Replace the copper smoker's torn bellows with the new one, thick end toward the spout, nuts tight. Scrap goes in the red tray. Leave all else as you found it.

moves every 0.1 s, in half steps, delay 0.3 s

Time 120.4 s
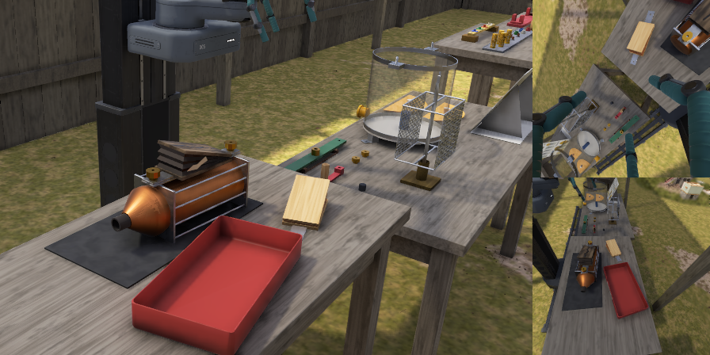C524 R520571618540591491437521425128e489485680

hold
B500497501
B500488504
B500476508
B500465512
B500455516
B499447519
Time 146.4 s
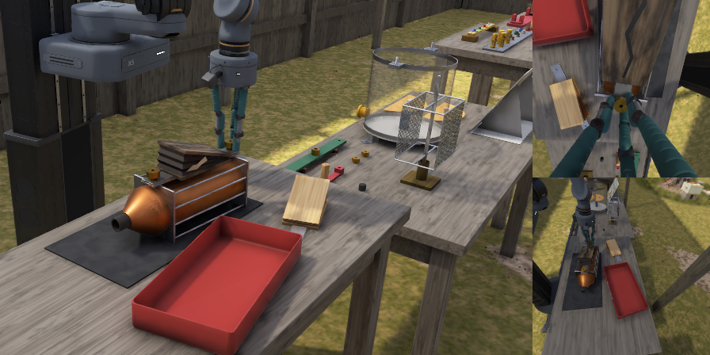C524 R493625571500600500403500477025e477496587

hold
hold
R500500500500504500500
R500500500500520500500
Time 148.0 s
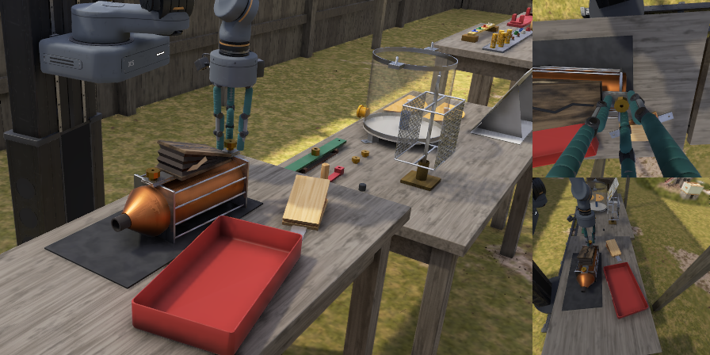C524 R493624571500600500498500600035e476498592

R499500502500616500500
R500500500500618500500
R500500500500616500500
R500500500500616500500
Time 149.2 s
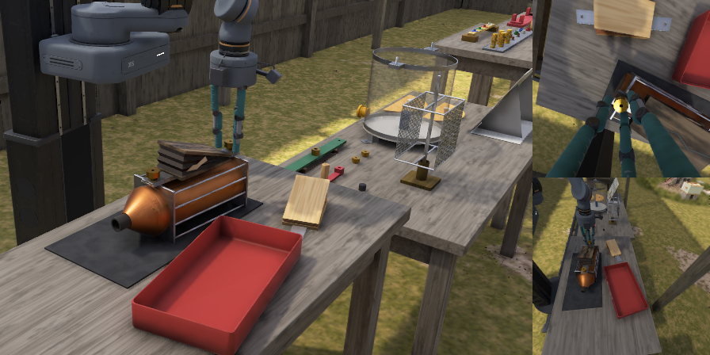C524 R493625571500600500546500411035e475501597

R500500500499560502500
R501500503500530500500
hold
hold
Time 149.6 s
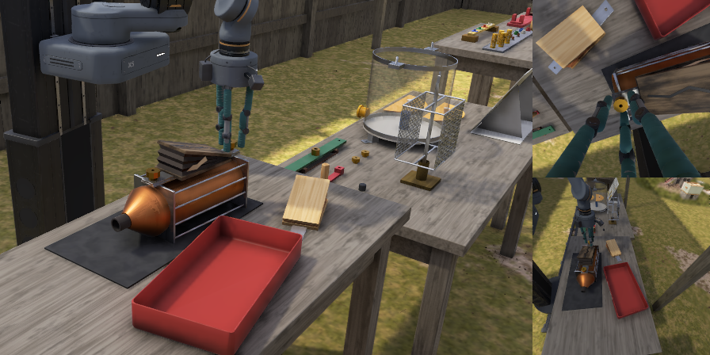C524 R493624571500600500474500403035e474502599

R500500500500500500484
hold
hold
hold
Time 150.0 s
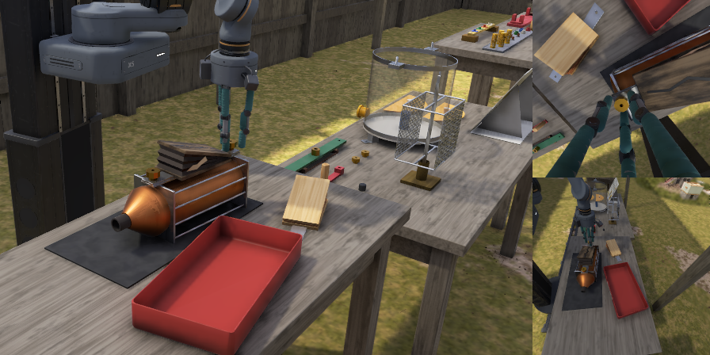C524 R493624571500600500466500406035e474502599

hold
hold
R500500500500496500500
R500500500500484500490
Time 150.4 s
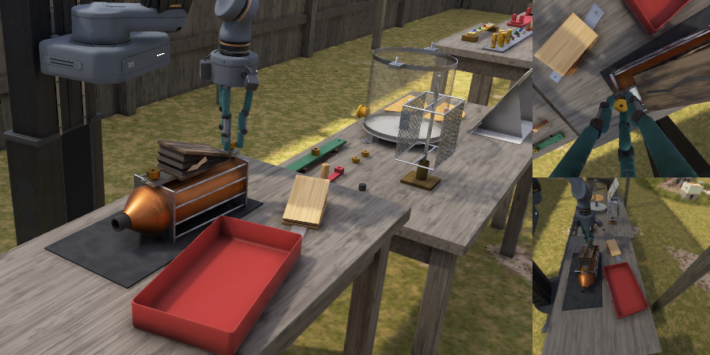C524 R493624571500600500466500406026e474502599

R500500500500466500500
R500500500500436500500
R500500500500406500500
R498500499500394500500
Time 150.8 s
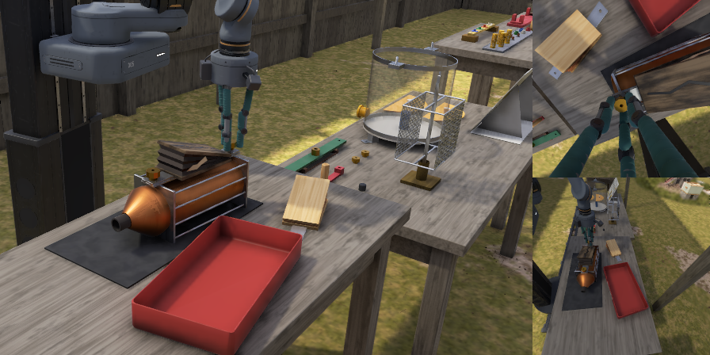C524 R493624571500600500475500403026e474502599

R498500499500392500500
R498500499500392500500
R501500498500390500500
R501500498500390500500
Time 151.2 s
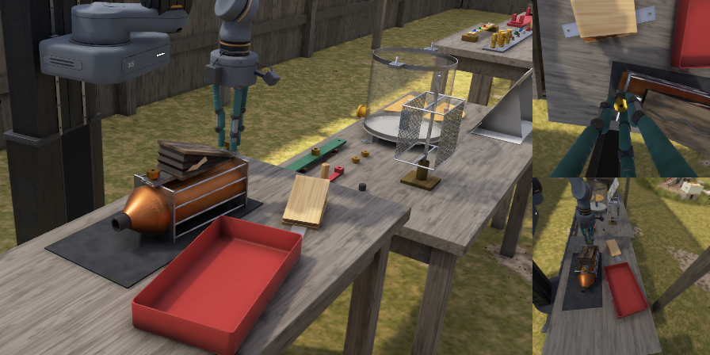C524 R493624571500600500543500410025e475501598

R501500498500392500500
R500500500500392500500e502498496
R501500498500390500500
R500500500500390500500
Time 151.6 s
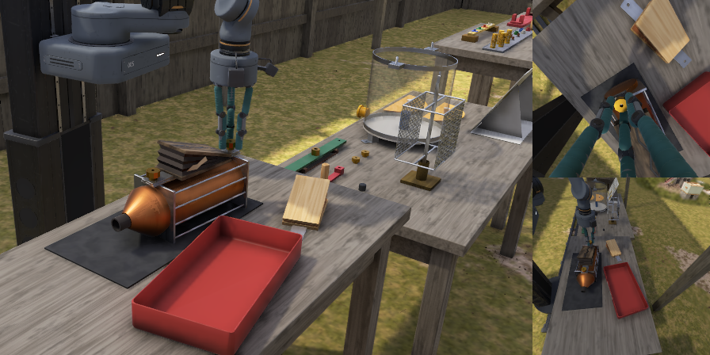C524 R493624571500600500596500472025e475500596

R501500498500392500500
R500500500500392500500
R500500500500392500500
R500500500500392500500
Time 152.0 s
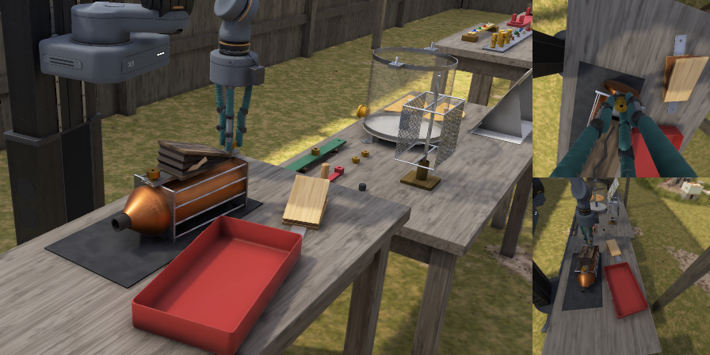C524 R493624571500600500585500552025e476499595

R500500500500392500500
R500500500500390500500
R500500500500390500500
R499500502500392500500e502500496
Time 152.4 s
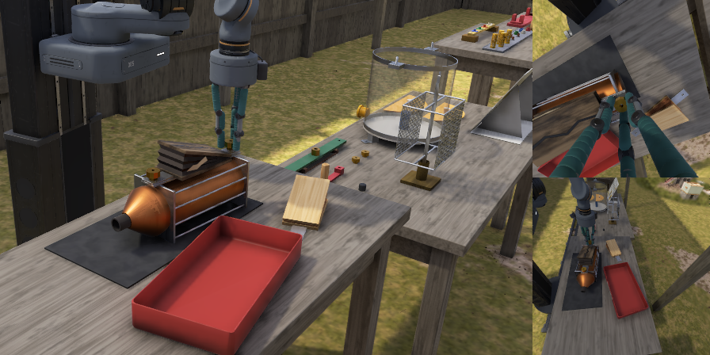C524 R493624571500600500520500598025e476498593

R497500501500392500500
R497500501500392500500
R498500499500392500500
R501500498500390500500
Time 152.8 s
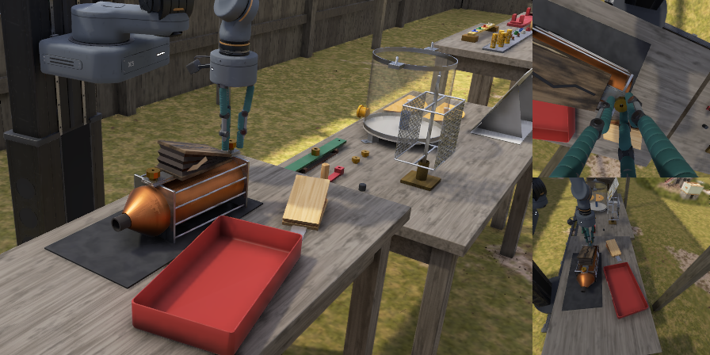C524 R493624571500600500441500581025e477497591

R500500500500394500500
R498500499500422500500
R498500499499454502500
R499500497499478502500
